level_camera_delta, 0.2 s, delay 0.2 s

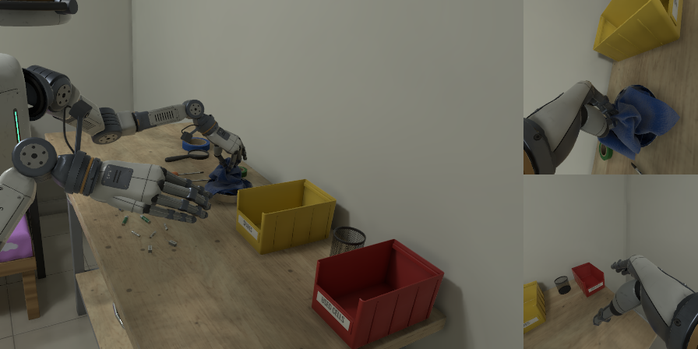R -110 353 685, 54 65 53, 83 -34 -43, 96, tips 15 -12 123, 21 106 124, 4 106 125, -13 107 122, -28 104 102. L -51 561 1342, 13 94 32, -96 4 27, 0, tips 11 -32 123, 21 -46 124, 4 -47 125, -12 -47 122, -28 -86 110. Camera 665, 4 39 92, 100 -9 0

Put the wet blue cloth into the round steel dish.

R500500500 L500543490500500500500t508465483i498518490m501511494r500499500l500499500
